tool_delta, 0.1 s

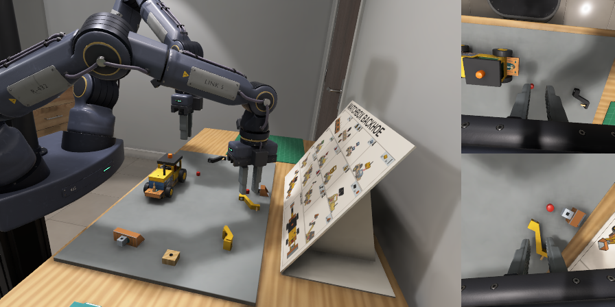R 68 317 614, 0 100 0, 92 0 39, 23. L -117 238 785, 0 100 0, 20 0 98, 22. Base. Camera 369, 2 35 94, 100 -7 0

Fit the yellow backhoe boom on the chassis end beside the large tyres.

R500500503 B500500500
